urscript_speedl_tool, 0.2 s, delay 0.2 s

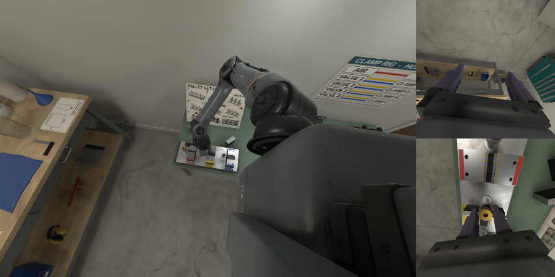R -29 874 248, 0 100 0, -12 0 99, 34. L -247 694 -442, -39 91 -15, -3 -18 -98, 94. Base. Head -80 69. Camera 998, 0 93 36, 100 0 0

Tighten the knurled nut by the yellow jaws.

speedl(in_tool([0.000, -0.004, 0.001, -0.01, 0.00, -0.24]), a=5) # right
rq_move(255) # right
speedl(in_tool([0.000, 0.000, 0.000, 0.00, 0.00, 0.00]), a=5) # left
rq_move(0) # left
set_base([0.000, 0.000, 0.00])
set_head([0.00, 0.00])
